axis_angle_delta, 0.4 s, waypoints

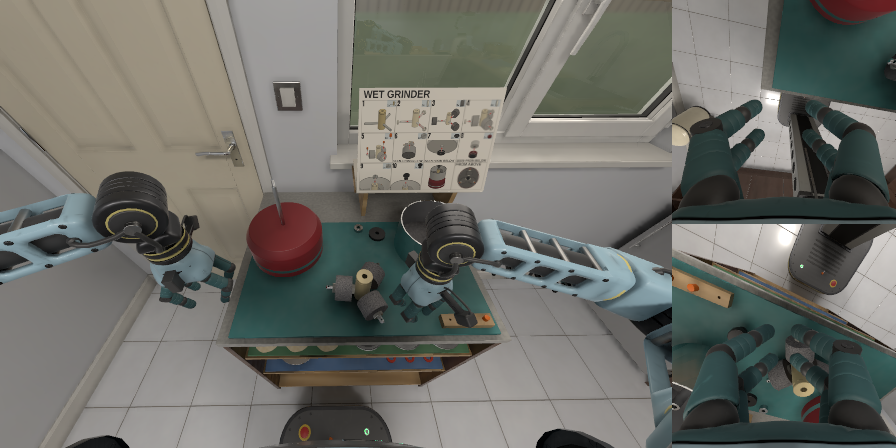R 325 -164 987, -3 -1 -100, -42 91 0, 16, tips 19 -17 131, 19 15 130, -19 14 130, -19 -15 130. L 338 244 1036, 0 0 -100, 18 -98 0, 44, tips 19 30 131, 19 -30 131, -19 -31 131, -19 30 131. Base. Camera 133 1 1443, 68 -1 -73, -1 -100 0

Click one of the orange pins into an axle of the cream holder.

right position: 0.1 -13.1 -4.1; rotation: -0.19 -0.02 0.98 1.1; gripper: 1.9; thumb: 0.0 0.0 0.0; index: 0.0 0.2 0.1; middle: 0.0 0.4 0.1; ring: 0.0 -0.4 0.2
left position: -0.1 -0.1 0.1; rotation: 0.95 -0.32 -0.06 0.1; gripper: 4.5; thumb: 0.1 0.1 0.0; index: 0.0 0.0 0.0; ring: 0.0 0.0 0.0
base: 0.0 0.0 0.0
